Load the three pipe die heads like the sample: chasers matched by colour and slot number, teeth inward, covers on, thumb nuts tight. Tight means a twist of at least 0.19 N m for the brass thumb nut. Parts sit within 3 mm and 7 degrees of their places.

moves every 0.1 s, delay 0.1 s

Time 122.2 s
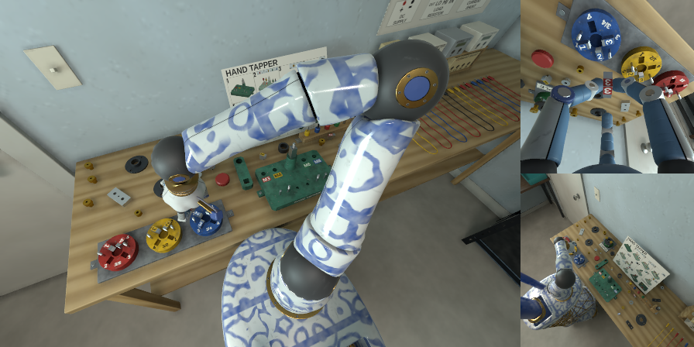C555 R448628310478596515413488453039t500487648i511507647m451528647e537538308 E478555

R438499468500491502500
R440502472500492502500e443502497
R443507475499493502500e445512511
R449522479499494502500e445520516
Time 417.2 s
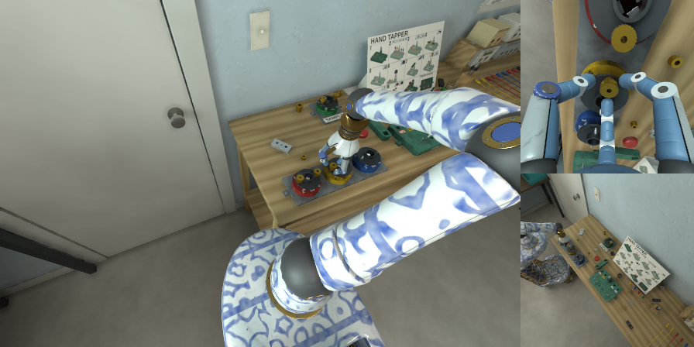C555 R559648360500600500479500598035t500474647i522513647m478513647e574548288 E478555

R500500501499443499500
R500500501499443499500e522523499
R500500501499443499500
R500501502500443500500
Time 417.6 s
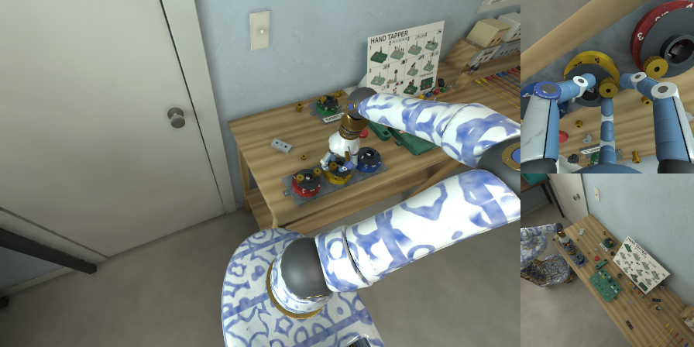C555 R559647360500600500413500549035t500474647i522513647m478513647e584557287 E478555

R500502501500446500500e516522501
R499501500500466499500
R499501500500488499500
hold
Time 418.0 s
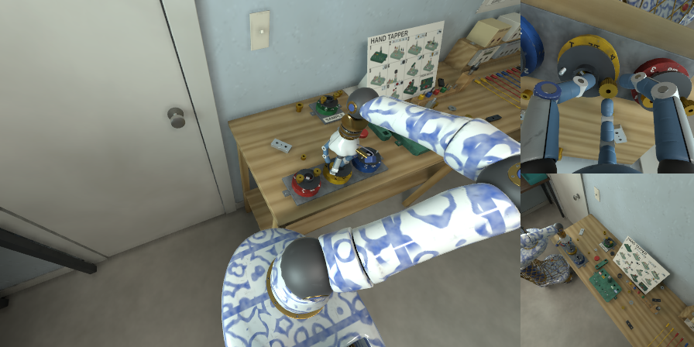C555 R559648361500600500402500480035t500474647i522513647m478513647e590565287 E478555

hold
Rt500504500i497498500m503498500
Rt500506500i495497500m505497500
Rt500506500
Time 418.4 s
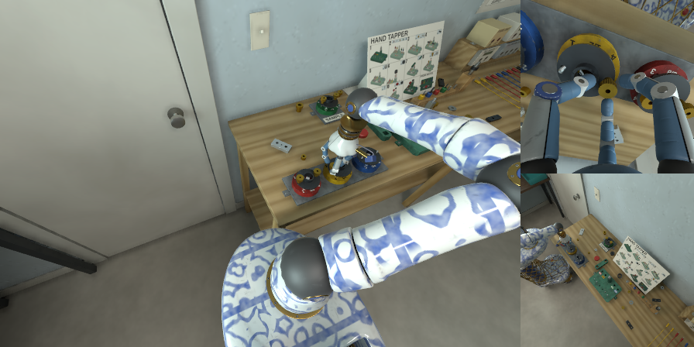C555 R559648361500600500402500479032t500476647i521513647m479512647e590565288 E478555

Rt500504498i496497498m505497498
R500499500500503500500t500512495i486491493m514492493
R501499500500522500500t500501500i499499500m501499500
R502499499500543501500t500499501i499500500m501499500e489485499
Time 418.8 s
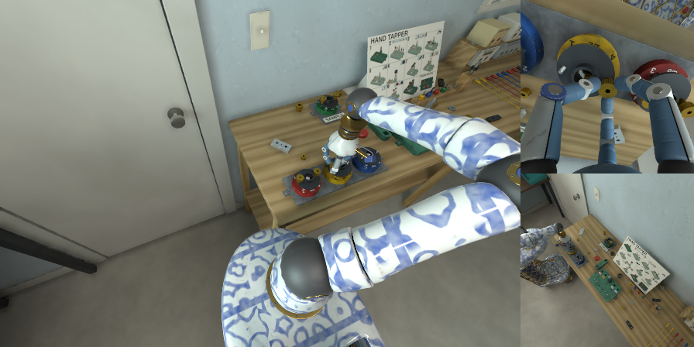C555 R559648361500600500401500484020t500483645i516509646m484509646e590565287 E478555

R501499499500553501500t500504498i491496496m508494496
R501500499500555500500t500511494i485492491m515490491e484480500
R500500499501556500500t500509496i487493494m513491493
R501499498501556501500t500506497i489494494m511493494
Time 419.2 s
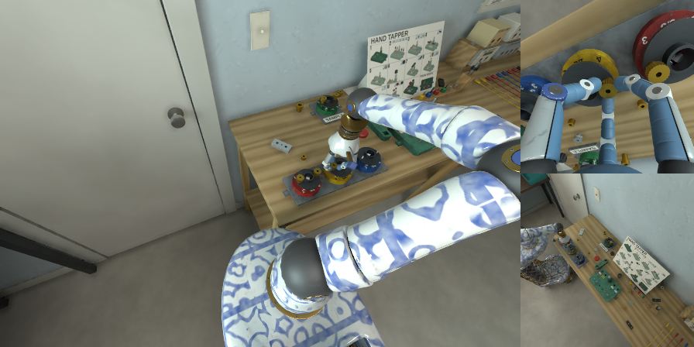C555 R560648360500600500418500557019t500484645i516509645m485510646e584557288 E478555

R501499498500555501500t500507497i488494494m512492494e480481502
R500499499500555501500m512491493
R500499499500555500500e478482503
R500499498500555500500m511491494
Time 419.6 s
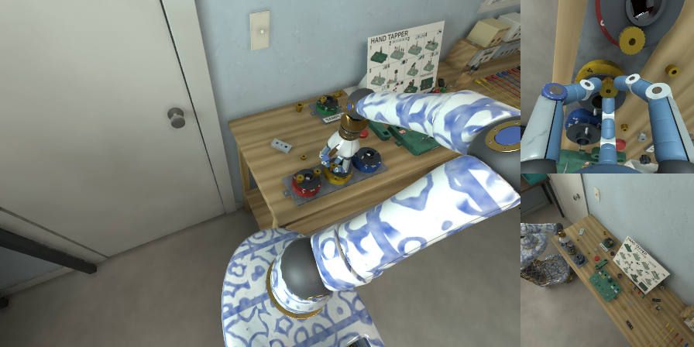C555 R559648360500600500486500599019t500484645i516509646m485511646e575549289 E478555

R500499498501556500500t500506497
R499499499501556500500e478486504
R499499499501555501500
R499499499500555501500
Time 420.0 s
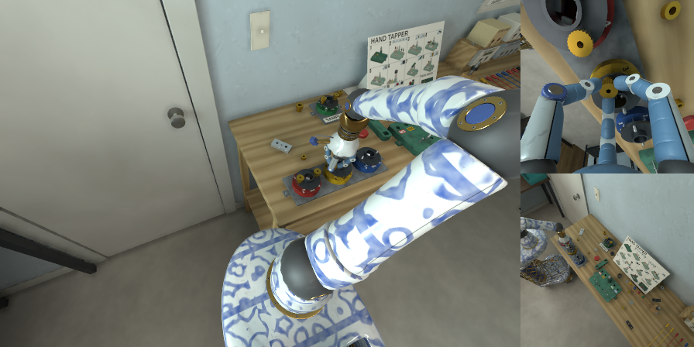C555 R559648360500600500562500578020t500484645i517509646m485511646e565542291 E478555

R499499499500555500500e480491506
R499499499501555500500
R499499499501555501500
R499499500500556501500i486496493m510492494e485495505
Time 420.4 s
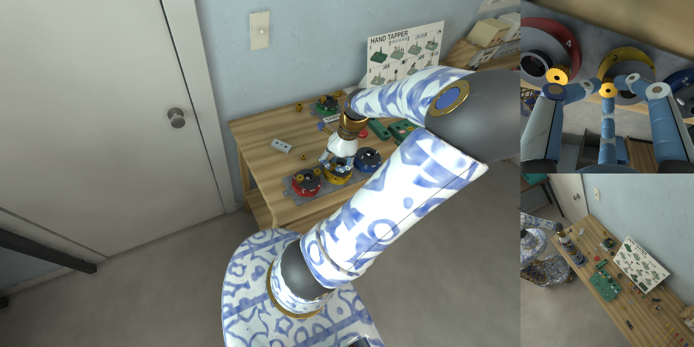C555 R559648360501600500598499519020t500483645i517508646m486510646e557538293 E478555

R499499500500556500500
R499499500501556500500
R499499500501555500500t500508497i484496493m511491494e489497504
R500499501500555501500i483496492m511490493
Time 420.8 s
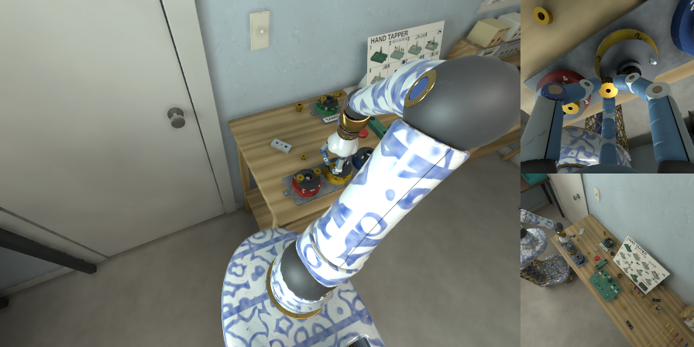C555 R559648361500600500574500433020t500483645i518507646m486511646e550536296 E478555

R500499501500555501500i482498493m511488493
R500499500501552500500i483500493m509487493
R500499500500533500500t500507497i485501494m507487494
R500499500500512500500t500506497i486502495m505487495
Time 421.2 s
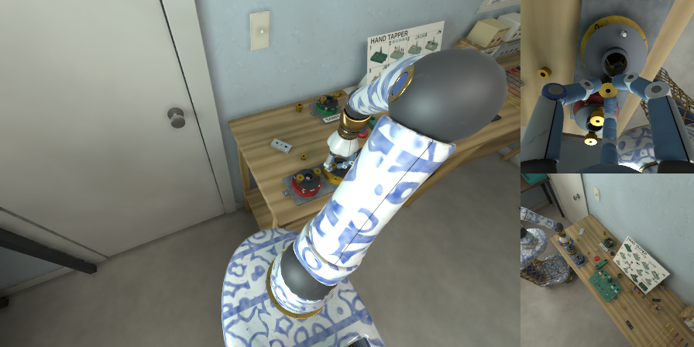C555 R559648361500600500508500400019t500483646i517506645m487512646e546536297 E478555

Rt500505498i486503496m503488496
Ri487504496m503487496
Rt500504498i491502497m504494497
Rt500501499i497500499m501497499
Rt500499500i501499500m501501500
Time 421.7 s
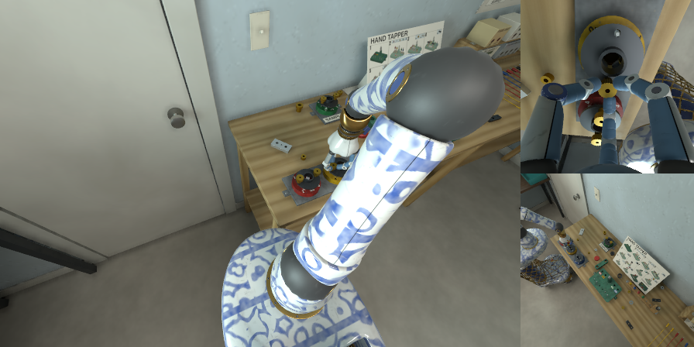C555 R559648361500600500504500400020t500482646i516508646m486513646e545535298 E478555

R499500500t500499500i502499500m499500500
Rt500498500i502501500m499501500
Rt500498500m497501500
Rt500495500i504504500m494502500
Rt500495500i504505500m494500500
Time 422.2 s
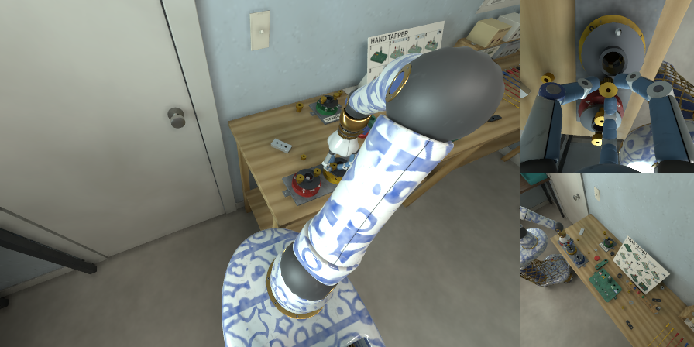C555 R559648361500600500504500400025t500480646i520507646m485514646e545535298 E478555

Rt500495500i503504500m494499500
Rt500497501
Ri500502501
hold
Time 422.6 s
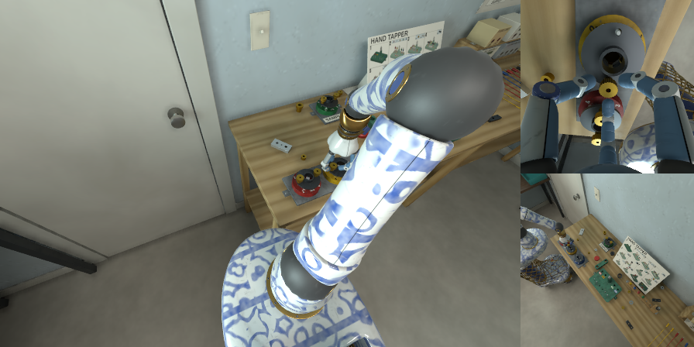C555 R559648361500600500504500400036t500474647i523512646m478514646e545535298 E478555

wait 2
R499487500m500499501
R497476502500497500500
R488478506499487500500e496497494
R478487513498476501500
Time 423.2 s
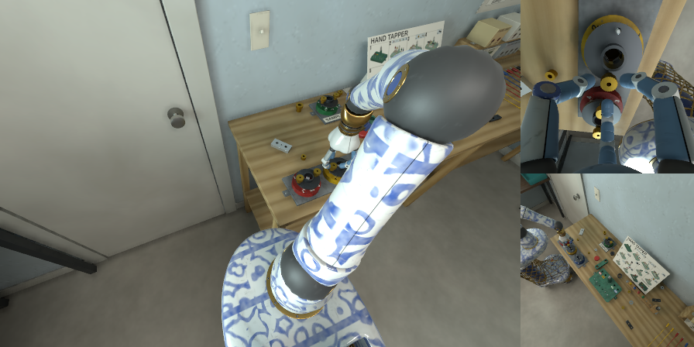C555 R559643361500600501506501400037t500474647i523513647m477513647e543534296 E478555

R467494519497464502500
R459498523497456502500
R455500525497452501500e508512524
R455500526497451501500e508515528
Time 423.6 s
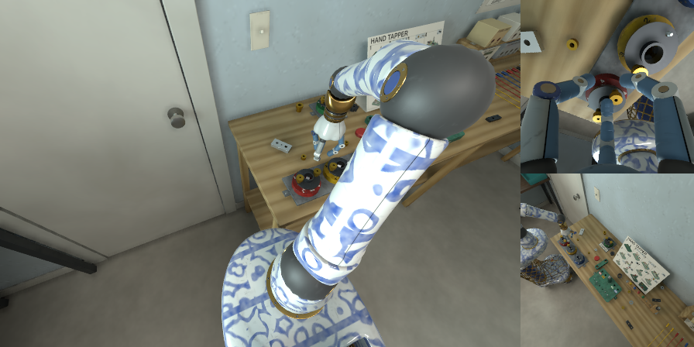C555 R548639367499600497545498411036t500474647i523513647m478513647e544536300 E478555

R455500526497451501500e505516531
R454500526497451500500e501518533
R454500525497451499500e496520534
R455500525497452499500e492521534
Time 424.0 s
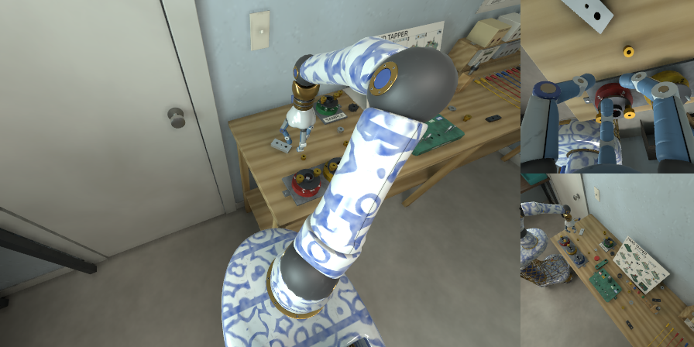C555 R528639378502600492593496463036t500474647i523513647m478513647e546543313 E478555

R460500522498457499500e490519530
R467502518499464498500e489516524
R478507511500476499500
R488512506500487500500
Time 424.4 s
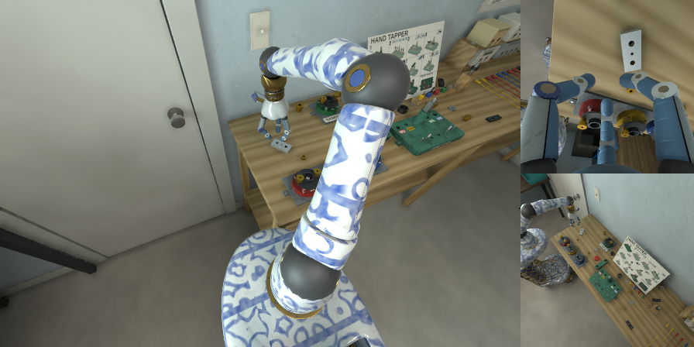C555 R511640387509599491595494530036t500474647i523513647m478513647e542551326 E478555

R496510502
R499504501
hold
hold
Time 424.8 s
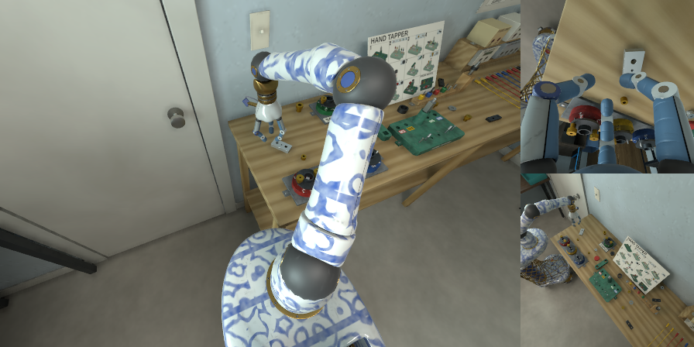C555 R506643390511599493589493546036t500474647i523513647m478513647e541554329 E478555

B500499500
B500496500
B500490500
B500485500
B500480501
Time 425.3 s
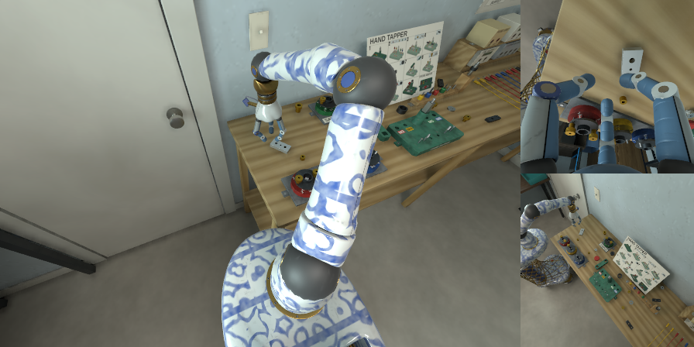C555 R506643390511599493589493546036t500474647i523513647m478513647e542554330 E478555

B501475501
B501469501
B501465500
B500461500
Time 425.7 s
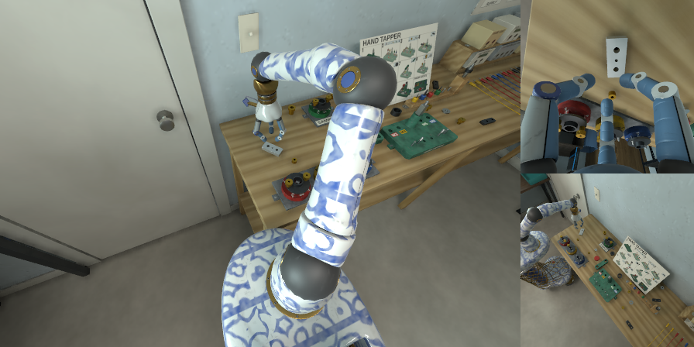C555 R506643390511599493589493546036t500474647i523513647m478513647e541554329 E478555

B500456501
B501452501
B501449501
B501447501
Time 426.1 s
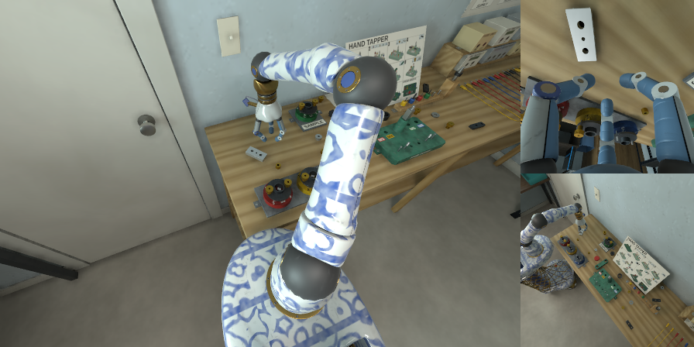C555 R506643390511599493589493546036t500474647i523513647m478513647e543554330 E478555

B501444501
B501442501
B501441501
B501439501
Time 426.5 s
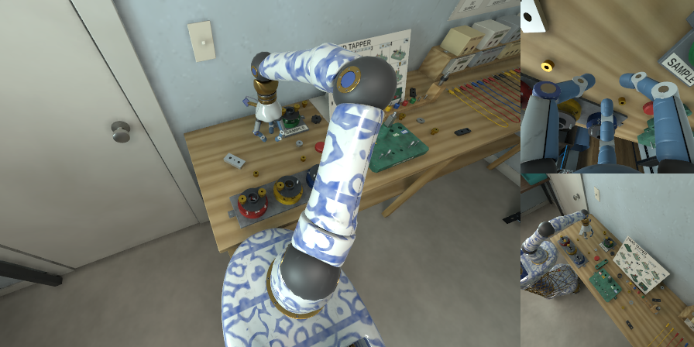C555 R506643390511599493589493546036t500474647i523513647m478513647e541554329 E478555

B501438501
B501438501
B501439501
B501439502
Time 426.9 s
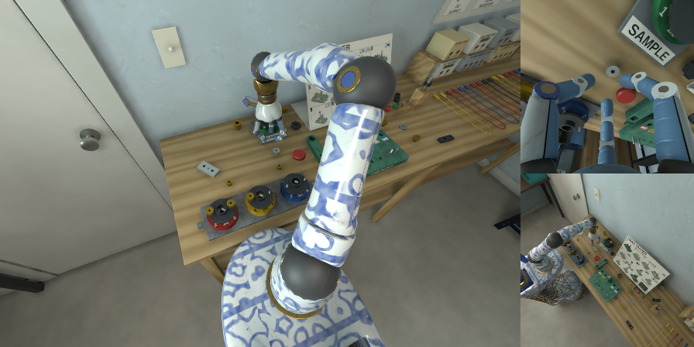C555 R506643390511599493589494546036t500474647i523513647m478513647e543554330 E478555

B501441501
B501442501
B501444501
B501447501
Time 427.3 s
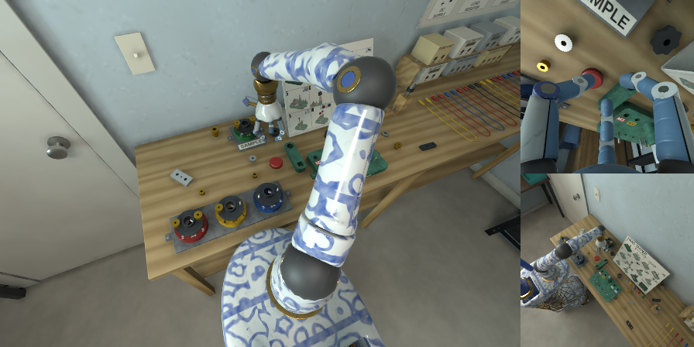C555 R506643390511599493589493546036t500474647i523513647m478513647e543554330 E478555

B501450501
B501453501
B501457501
B500461501
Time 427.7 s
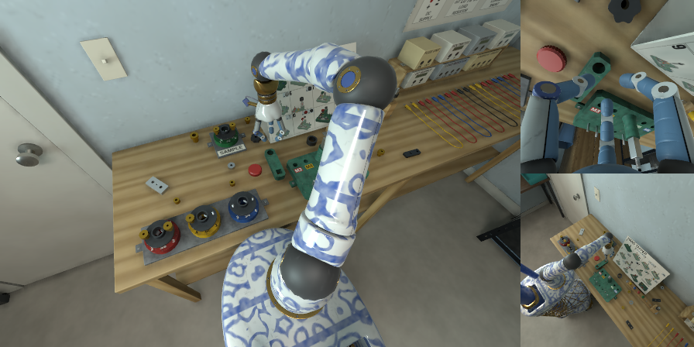C555 R506643390511599493589493546036t500474647i523513647m478513647e541554329 E478555

B500465501
B500470500
B501475500
B501480500
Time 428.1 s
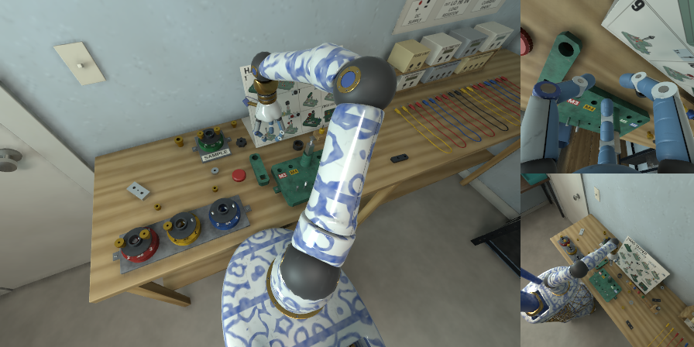C555 R506643390511599493589494546036t500474647i523513647m478513647e540554329 E478555

B500485500
B500491500
B500496501
hold
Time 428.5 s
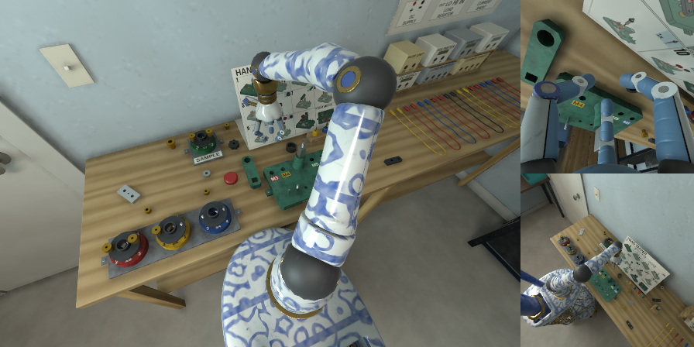C555 R506643390511599493589494546036t500474647i523513647m478513647e540554329 E478555

hold
hold
hold
R500485500
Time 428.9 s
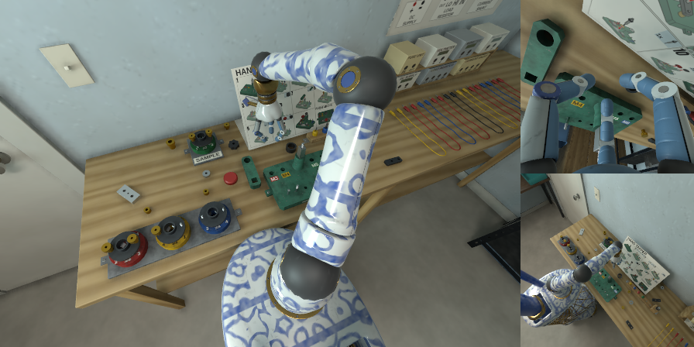C555 R506643390511599493589493546036t500474647i523513647m478513647e541554329 E478555

R500468500
R500451499
R500439500e495486486
R501433500e494489488
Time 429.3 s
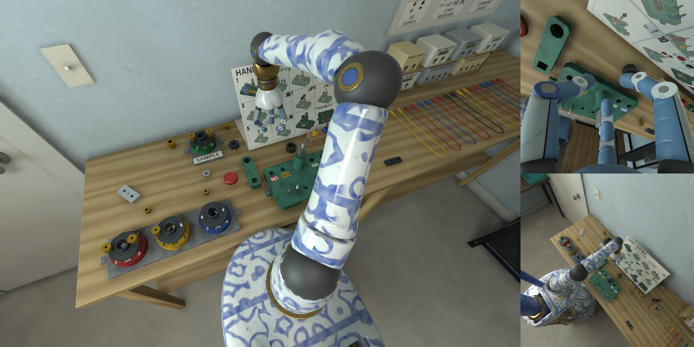C555 R506628390511599493589493546036t500474647i523513647m478513647e539549325 E478555

R501434500e492492492
R498445501499498499500e490496498
R493459503499493499500e488501505
R482472511499480498500e483509515
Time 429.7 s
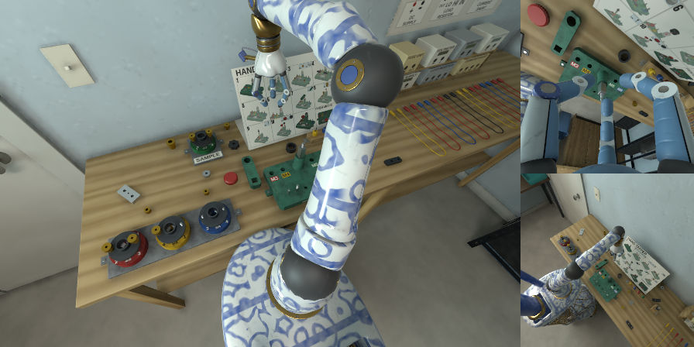C555 R506602390511599494587493548036t500474647i523513647m478513647e536546321 E478555

R471481517499466497500e476516524
R463488523499457496500
R460493525499452496500
R458497525500450496500
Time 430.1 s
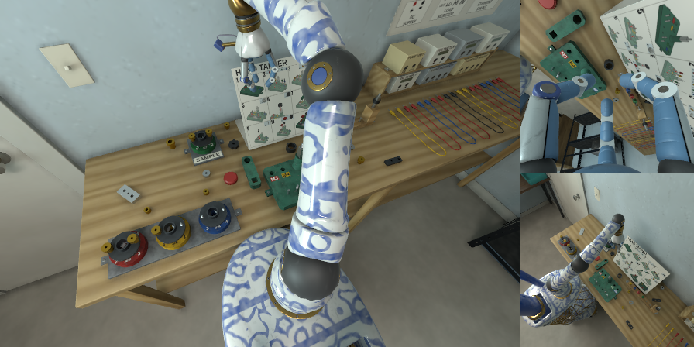C555 R495595396515599498560492580036t500474647i523513647m478513647e527551329 E478555

R457500525502450496500
R458503525503450496500
R459506525503450497500
R459510525503450497500
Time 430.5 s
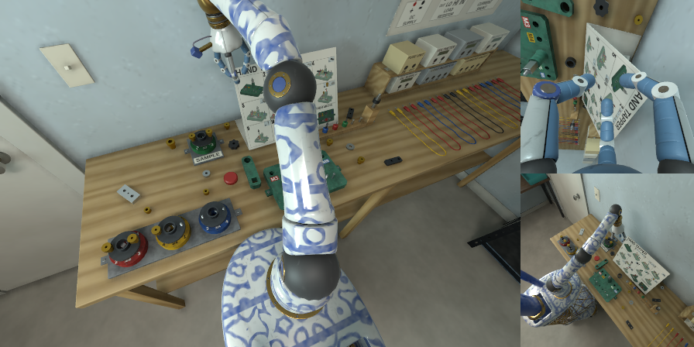C555 R475594408516598513482490598036t500474647i523513647m478513647e511559336 E478555

R461513523504452498500
R468518520504460498500e491514509
R476524517503471499500
R486536511502485500500
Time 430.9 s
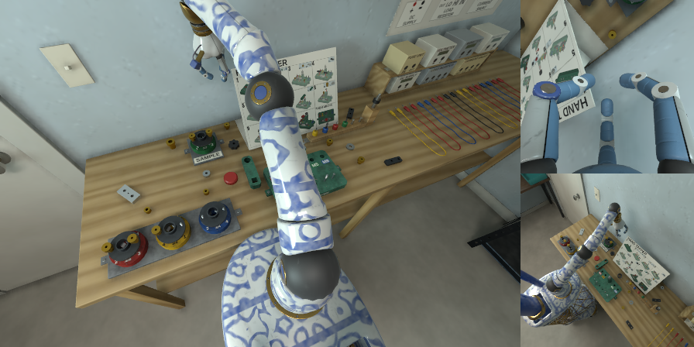C555 R462599416507597523431488572036t500474647i523513647m478513647e502566339 E478555

R494547505
R500558501501499501500
R500566500500499501500e526512511
R500569500e519518513
